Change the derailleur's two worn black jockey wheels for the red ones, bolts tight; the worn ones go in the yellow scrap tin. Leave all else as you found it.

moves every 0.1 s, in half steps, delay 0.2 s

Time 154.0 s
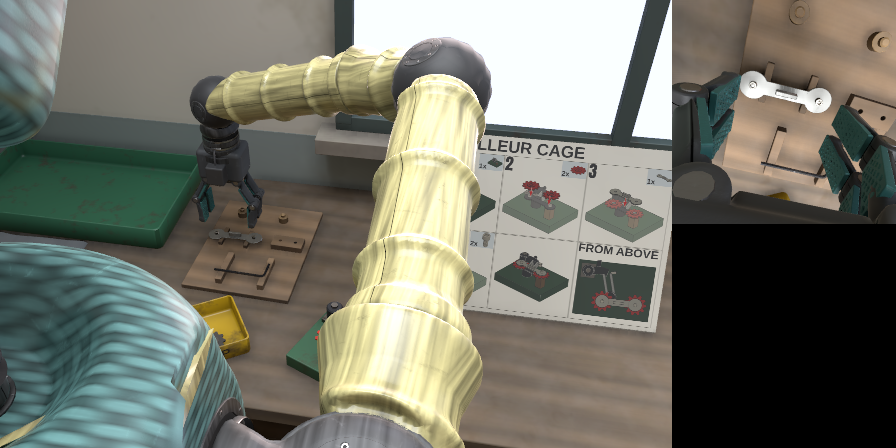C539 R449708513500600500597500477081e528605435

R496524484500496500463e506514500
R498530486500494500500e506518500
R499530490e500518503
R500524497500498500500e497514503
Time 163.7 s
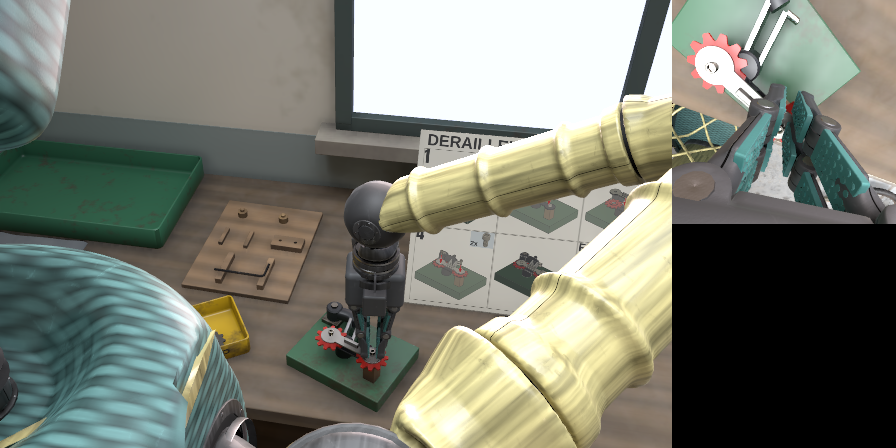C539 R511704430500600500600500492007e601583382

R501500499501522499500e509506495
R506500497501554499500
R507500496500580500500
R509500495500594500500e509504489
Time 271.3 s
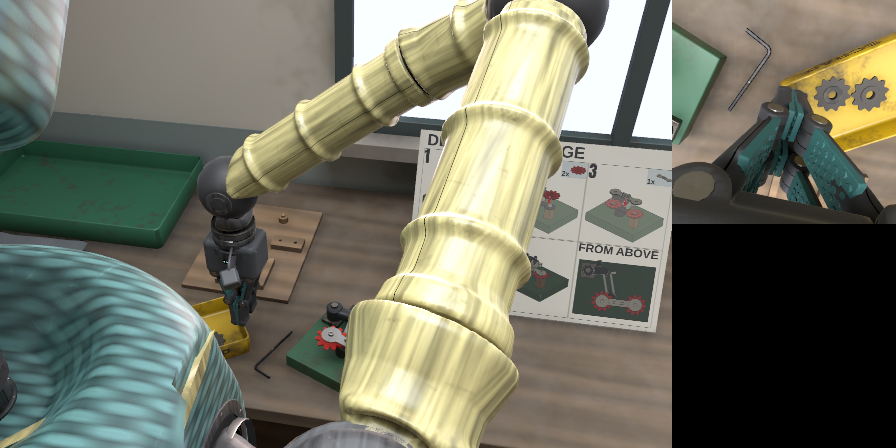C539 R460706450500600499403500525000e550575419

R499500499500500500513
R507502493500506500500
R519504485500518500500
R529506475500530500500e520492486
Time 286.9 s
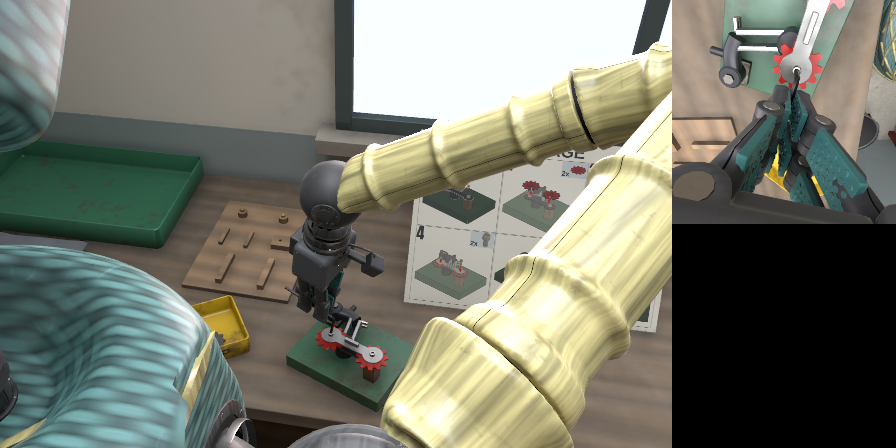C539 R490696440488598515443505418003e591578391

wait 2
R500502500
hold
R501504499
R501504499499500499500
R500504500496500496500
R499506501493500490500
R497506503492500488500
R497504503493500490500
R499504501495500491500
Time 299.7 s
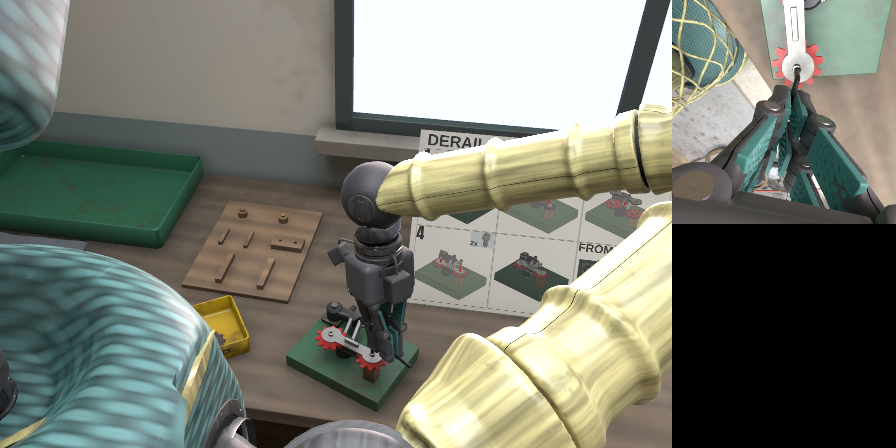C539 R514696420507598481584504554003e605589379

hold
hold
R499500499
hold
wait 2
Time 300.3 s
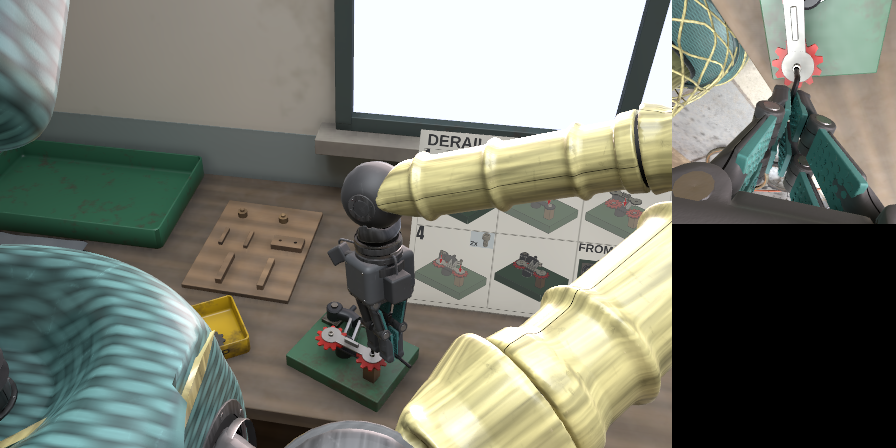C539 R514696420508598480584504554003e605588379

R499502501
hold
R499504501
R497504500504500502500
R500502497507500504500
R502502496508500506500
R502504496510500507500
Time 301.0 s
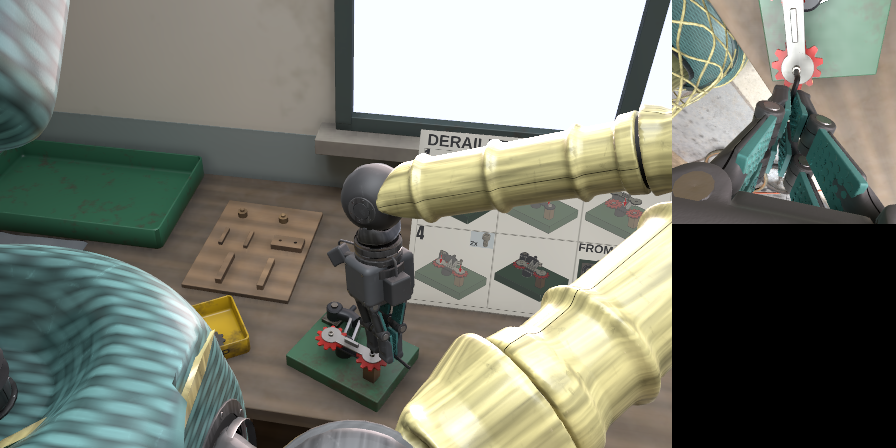C539 R514697420507598482584504554003e605589379

R502504496508500506500
R499504496507504504500
R496504496504518502500
R493504496501530501500
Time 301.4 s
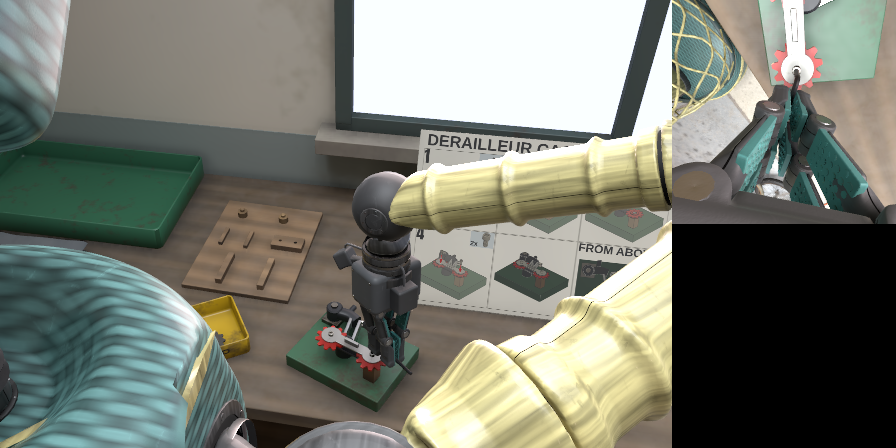C539 R515698420502599489584504553003e609590373

R490504495501534501500
R490504495501536501500
R489502497500536500500
R490502498500534500500
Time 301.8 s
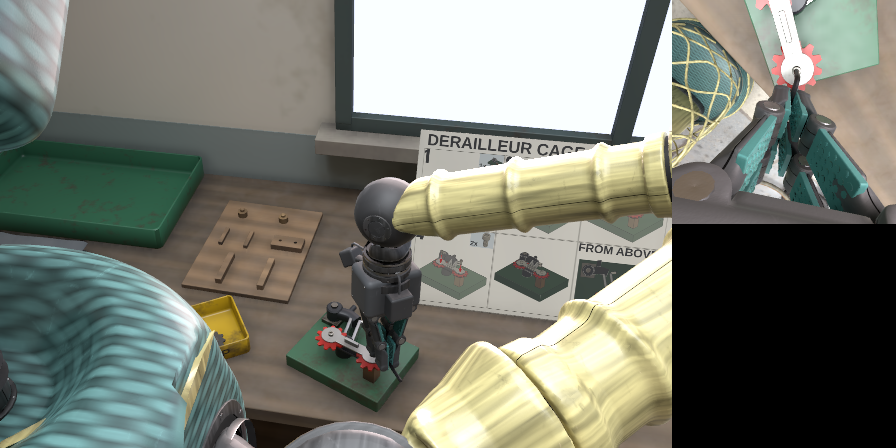C539 R513698418499600492594504534003e610591371

R490504498500536500500
R490504498500536500500
R489502500501536499500
R489504500501536499500
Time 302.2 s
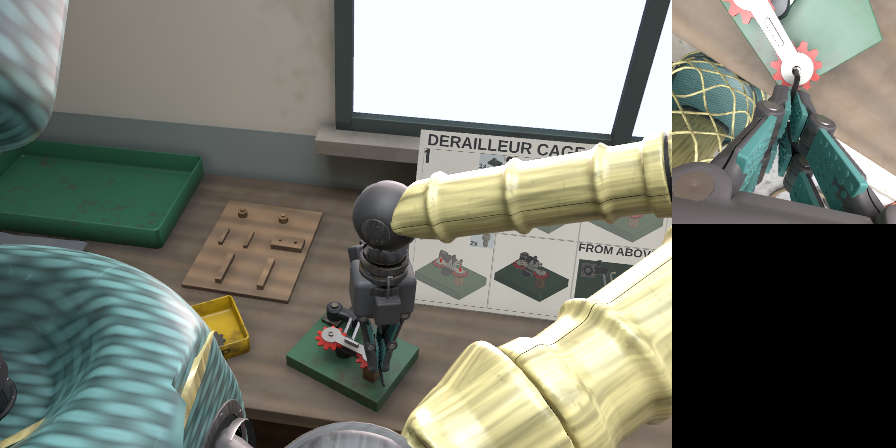C539 R512698418497600493599504510003e610590371

R490504501500536500500
R490502501500536500500
R490502501500536500500
R491504503500532500500
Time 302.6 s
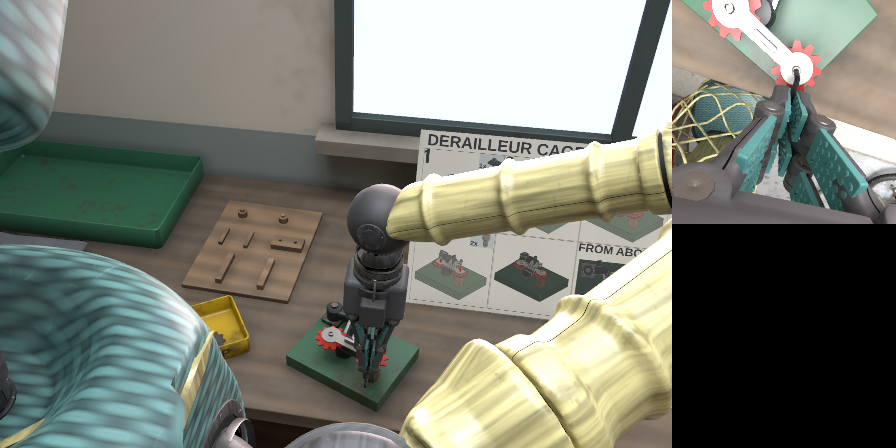C539 R509698418496600496598504480003e609589372

R494502503500520500500
hold
R500502500
hold
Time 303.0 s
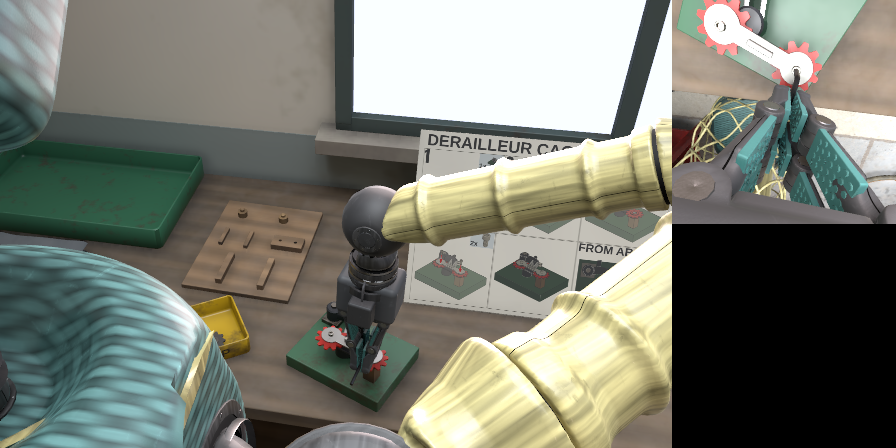C539 R507698418495600498593504462003e608588374

R499502501499504501500
R496502501499518501500
R491502503500530500500
R491502505499536499500
R491502505497538500500
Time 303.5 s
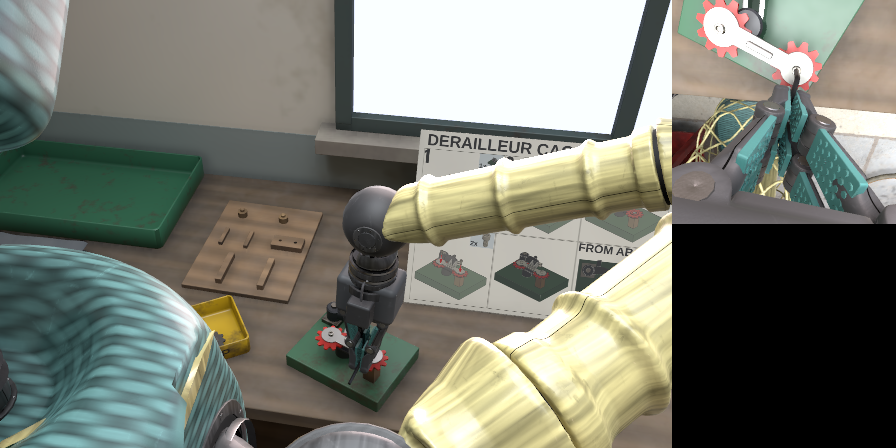C539 R507698418495600498591504460003e608588374

R493502507499538501500
R493502507499538501500
R493502507499538501500
R494502508500538500500
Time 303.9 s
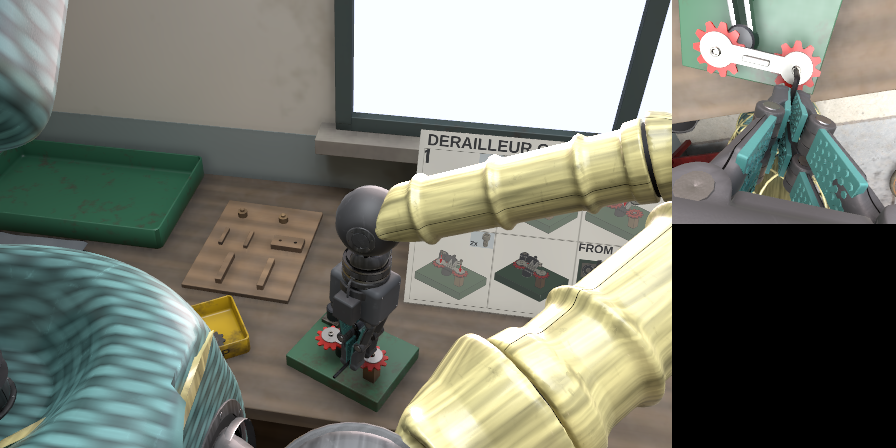C539 R505699420495600500576504435003e606586376

R494502508500540500500
R495502510499540501500
R495502510499538501500
R497502511499540501500
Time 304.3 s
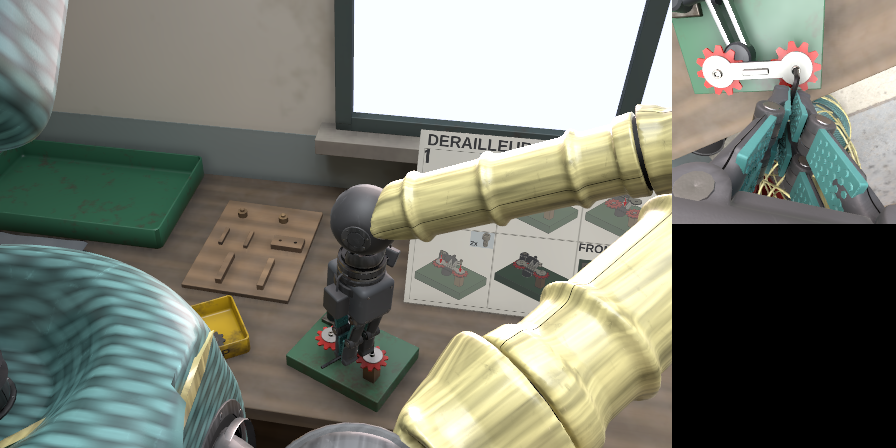C539 R503699421495600501555504416003e604585378

R498502510500540500500
R498502510500536500500
R500502506499524501500
hold
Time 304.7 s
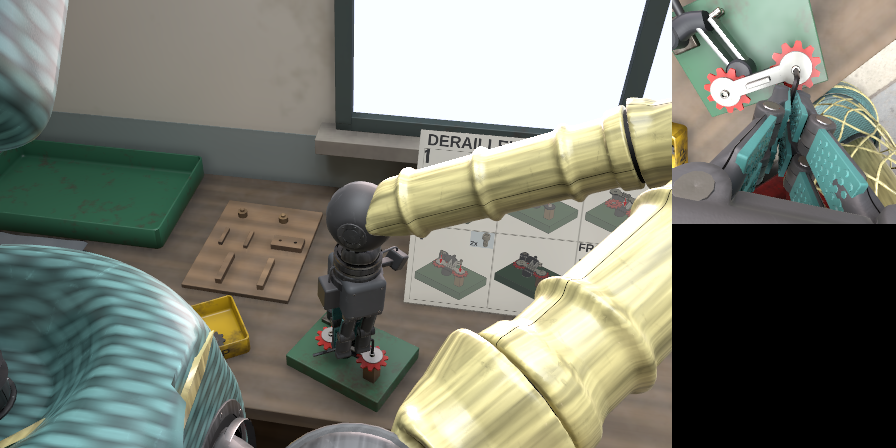C539 R502699423495600502533503406003e602584380

hold
R503502497500490500500e509510495
R504500493500478500500
R504498493499476501500
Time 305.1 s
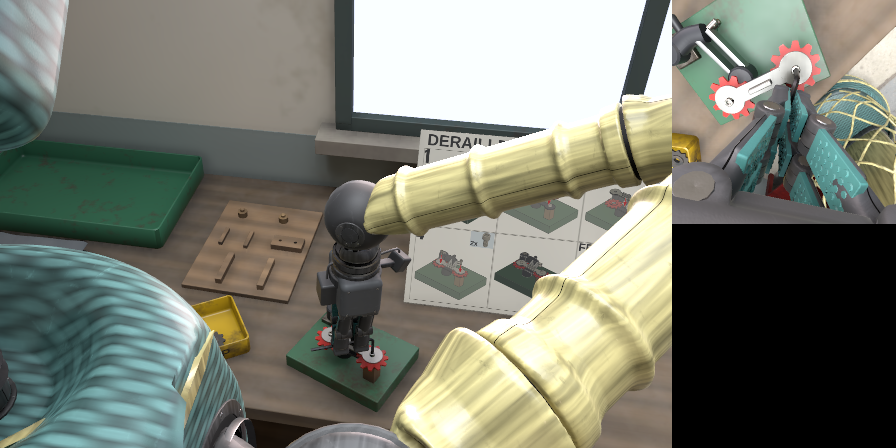C539 R502699424496600502522503402003e601583381

R503496494500480500500
R503484497501488499500
R500472503
R493460510503504497500
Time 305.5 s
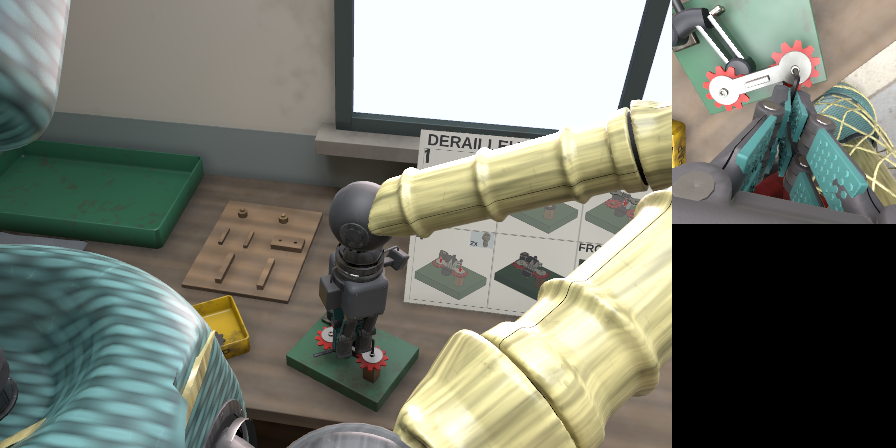C539 R503698423494600502537504407003e603584379

R484454524506508497500e487474504
R465456550511514497500e468472527
R450466575516518496500e445468555
R438480592520522495500e426470573
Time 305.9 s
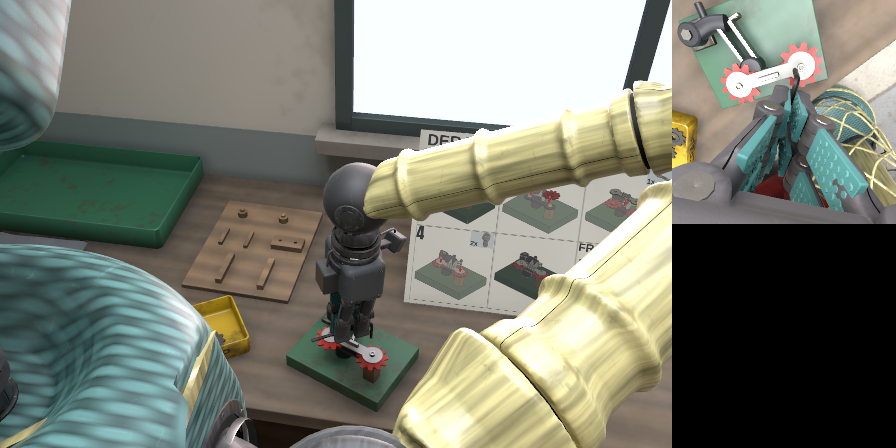C539 R502692424496600504536505407003e602579378

R431494599524526496500e416478580
R429504600528528498500e414492581
R432510600530530499500e414502578
R432518600530528499500e413512577
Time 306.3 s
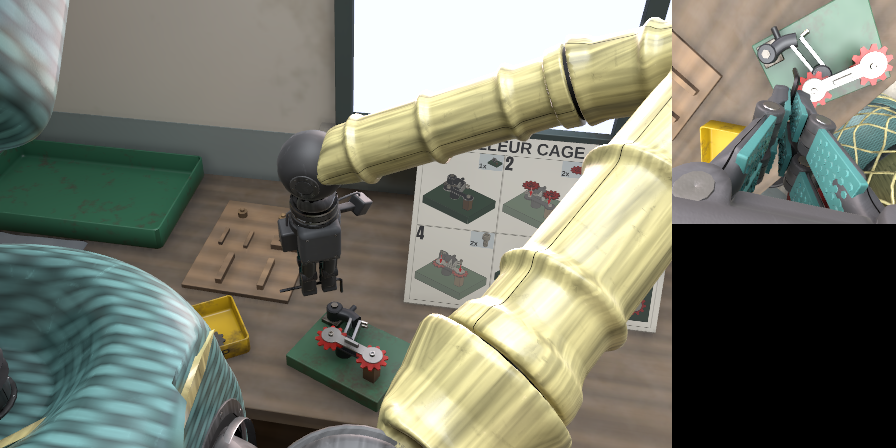C539 R489685444501598519519518404003e586573393

R431522599530528502500e413522574
R434528596528526504500e416532569
R438534589528522504500e422540563
R447542575525518504500e431548555
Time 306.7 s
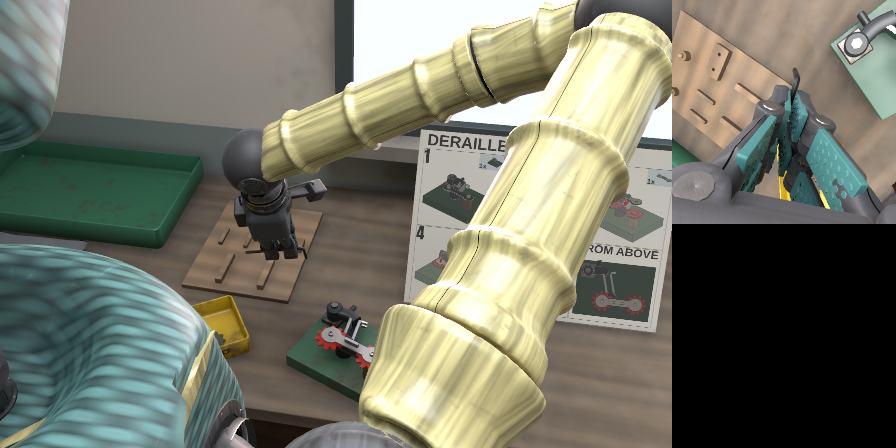C539 R474689466508592537498538407003e567575410

R459546561520514503500e445548544
R471548542514510503500e462548533
R482546525511508503500
R493538513507506502500
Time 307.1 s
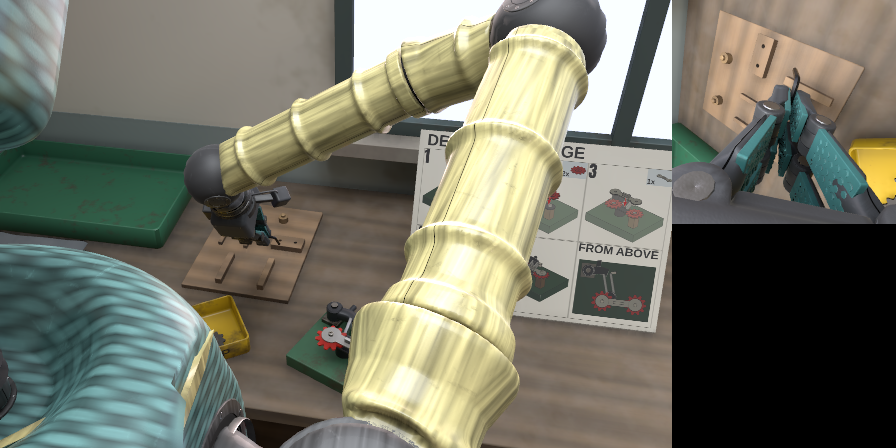C539 R463696482512586550485551415003e551584423

R498526504506502500500
R499514499503500500500
hold
hold
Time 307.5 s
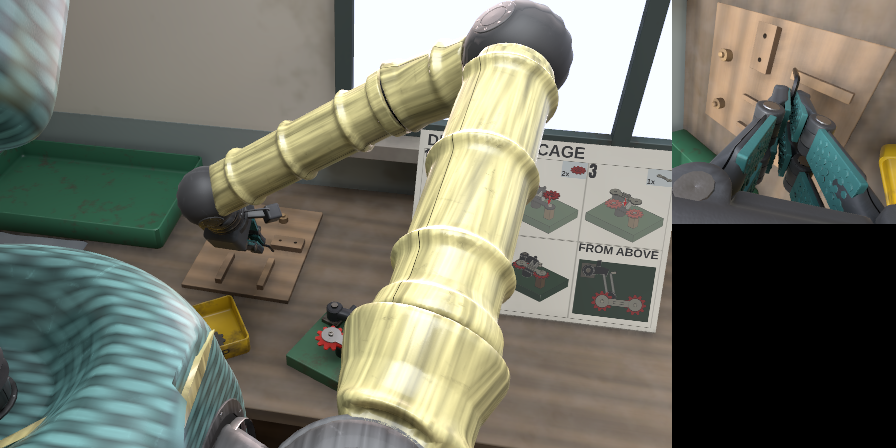C539 R459705487514582555480557420003e546591426

hold
R497508503
R491518505
R488524508
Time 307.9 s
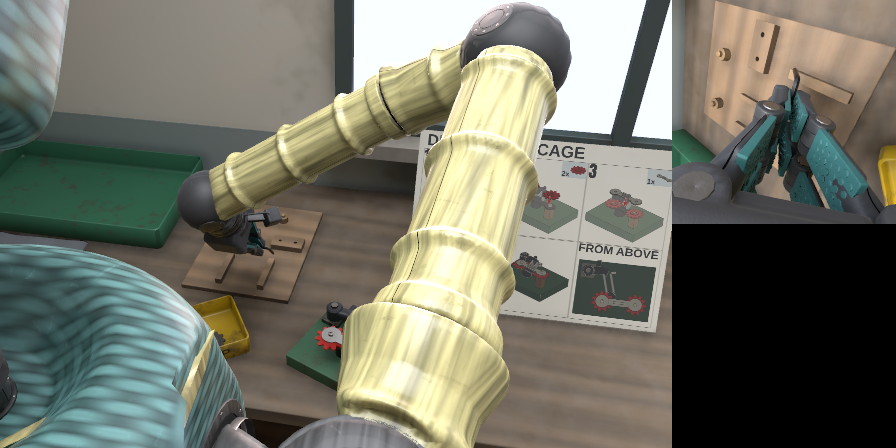C539 R459706487514582556480557421003e546591427

R488524508e490524510
R493522504
R497520500
R497514494496500501500
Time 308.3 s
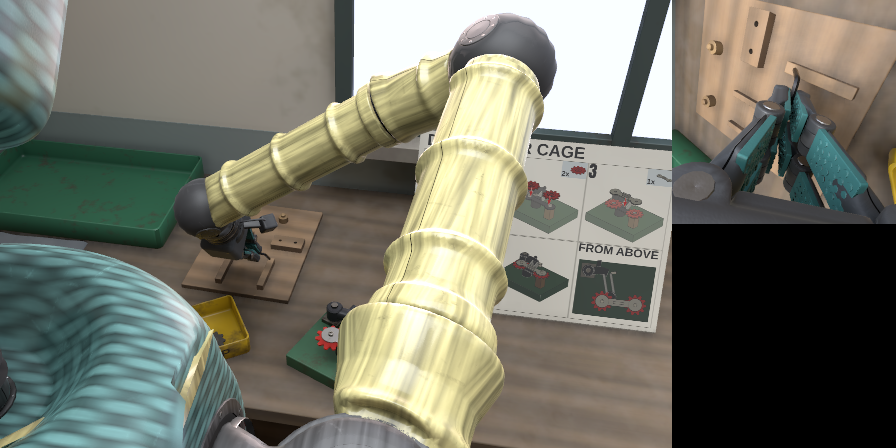C539 R457711489514582555480557420003e544595429

R496508490489502503500
R496508490484502504500
R499512490483500505500
R499516490483500505500
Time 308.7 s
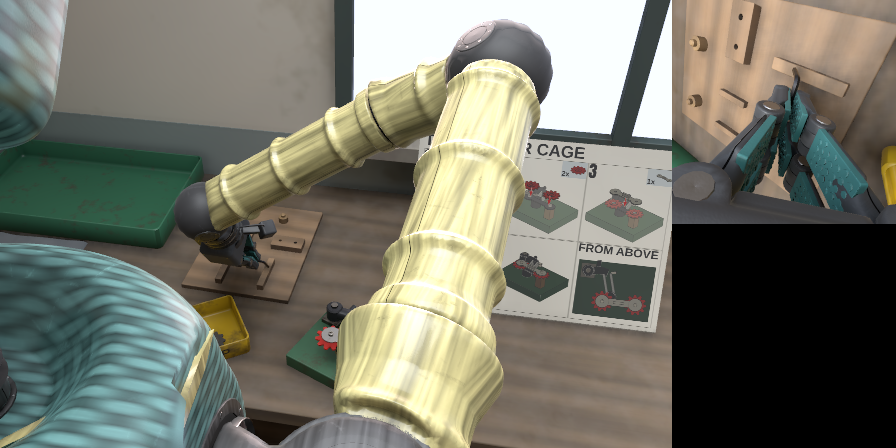C539 R456714488514585551479553418003e543597429

R499518493484500504500
R500518497486500505500
R499516499486500505500e513520499
R499512499489500503500
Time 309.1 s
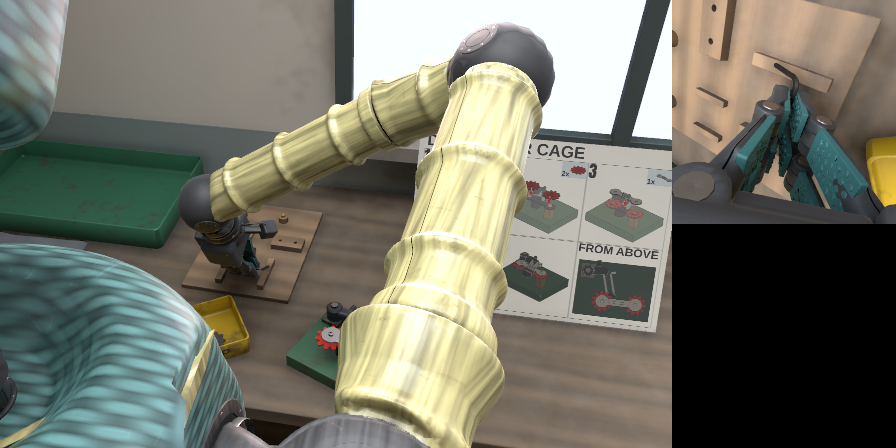C539 R456717486511591540477542412004e544598429

R500508500493500501510
R499504499496500501507
hold
hold
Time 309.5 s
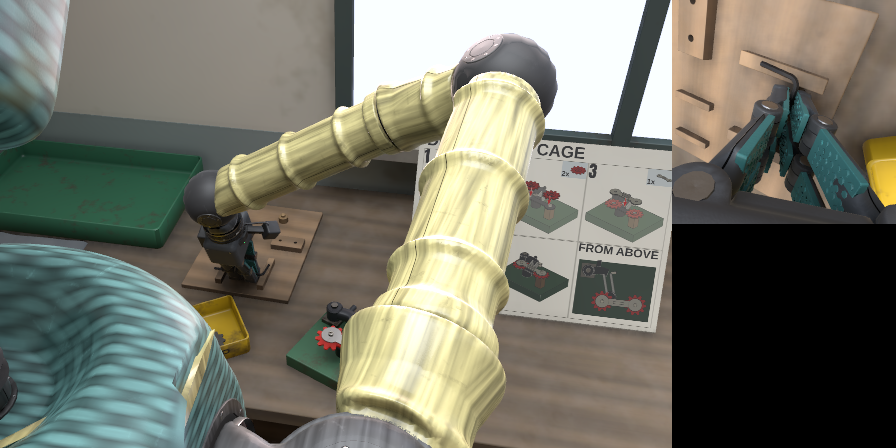C539 R456720486509594533476535409012e545601429

hold
R500500500
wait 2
R499488496
R497478491
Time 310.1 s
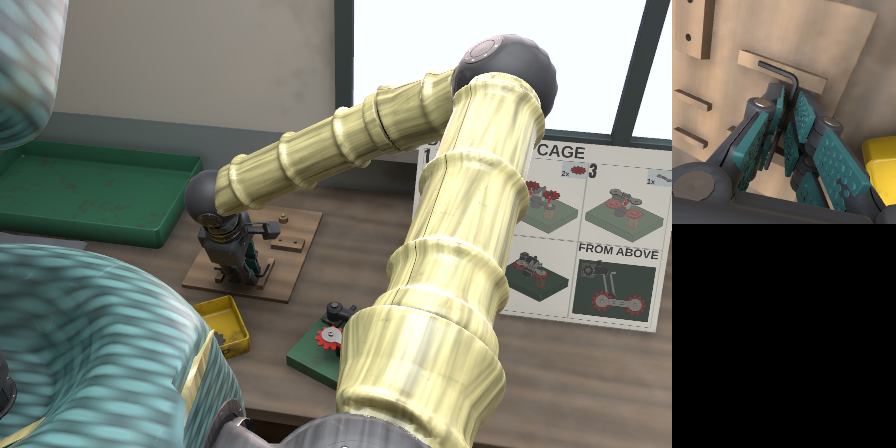C539 R456720486509594533476534409013e545602429

R496468490
R497462489500500500540e509478492
R497448489500500500540e512470489
R496432487500500500540e512458486
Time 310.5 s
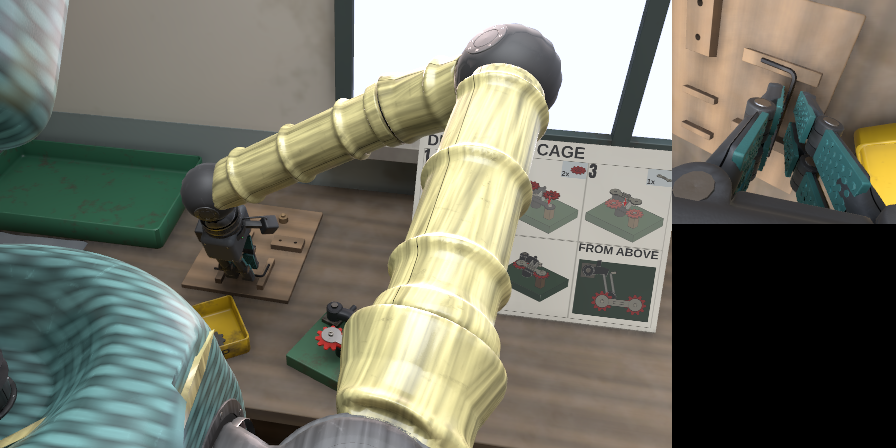C539 R455715484509594533476534409013e545598429

R496422487500500500540e513448482
R496426487499500499540e509454483
R497436494499500499540e507460485
R499448496500500500522e507470487
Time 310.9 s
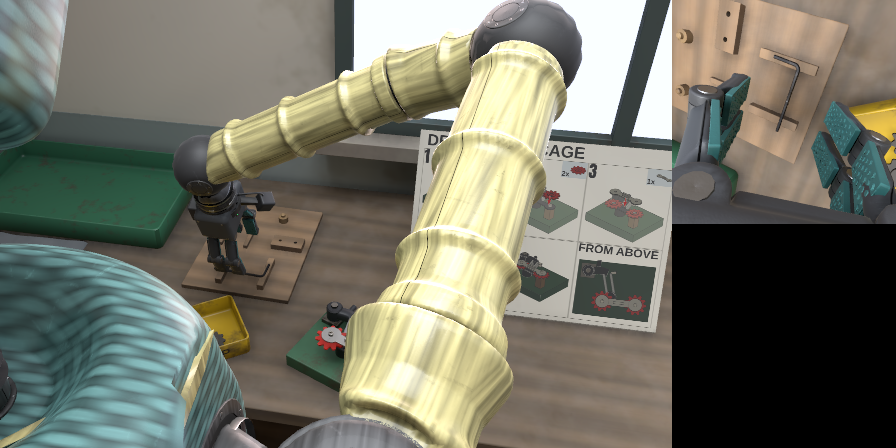C539 R455700481508594534476535409079e548589425

R499464496
R499476499
R499490501
R499496501
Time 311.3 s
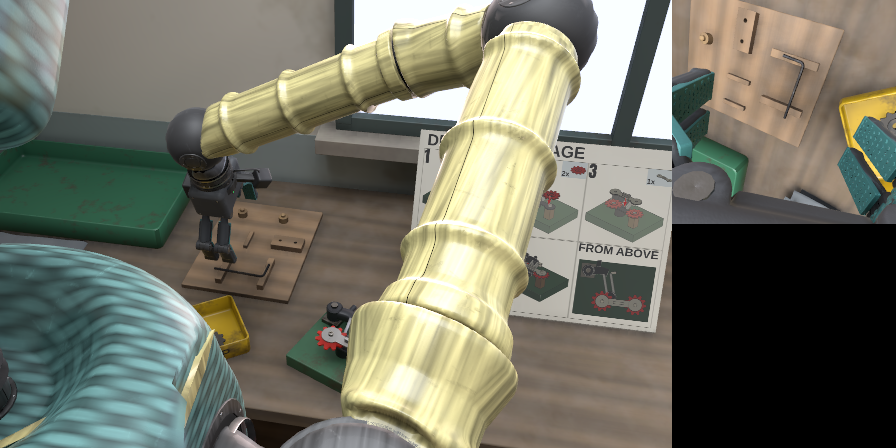C539 R455689480508594534476535409112e550582422

hold
hold
hold
hold
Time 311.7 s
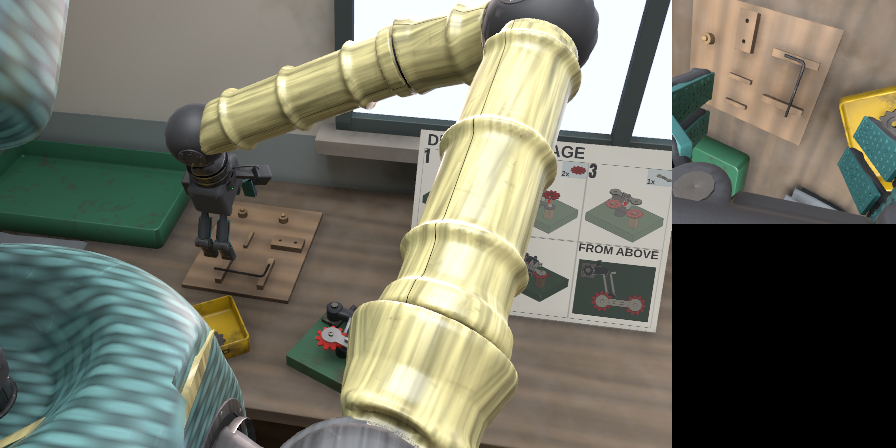C539 R455688480508594533476534409112e550581422

hold
hold
hold
hold
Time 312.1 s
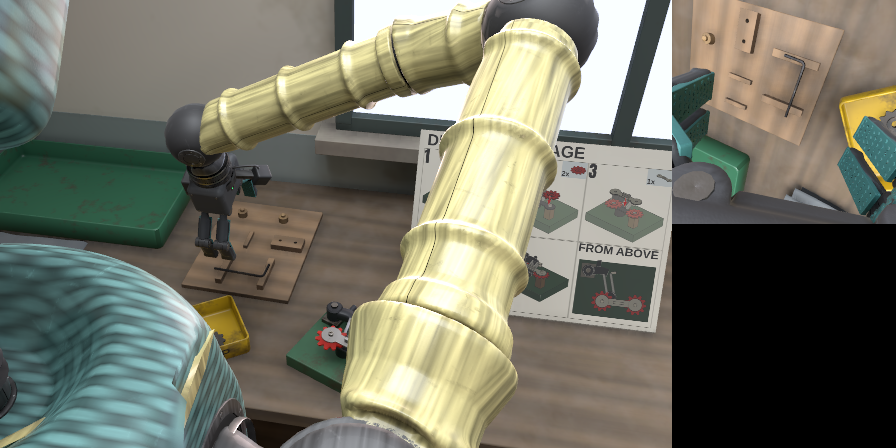C539 R455689480509594533476534409112e550581422

hold
hold
hold
hold
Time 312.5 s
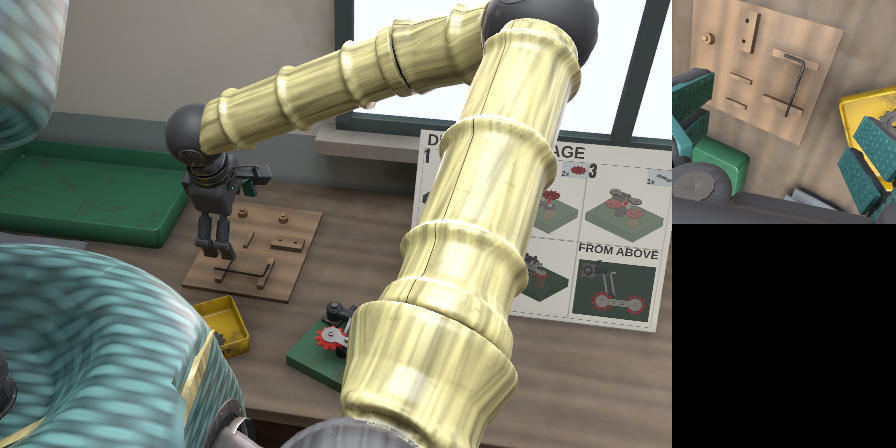C539 R455688480509594533476534409112e550581422

done
